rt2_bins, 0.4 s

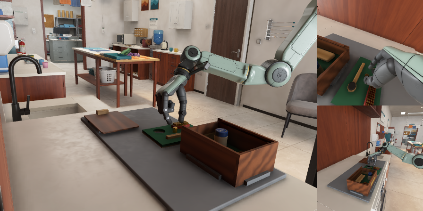R 682 47 75, -13 32 -94, 93 37 0, 16, tips 19 31 149, 20 81 150, 8 52 90, -13 48 80. Base. Camera 886 868 371, -16 -95 -28, -99 16 4

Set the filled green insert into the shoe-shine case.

0 128 128 114 128 128 128 218 128 128 128 128 128 128 128 128 128 128 128 128 128 128 128
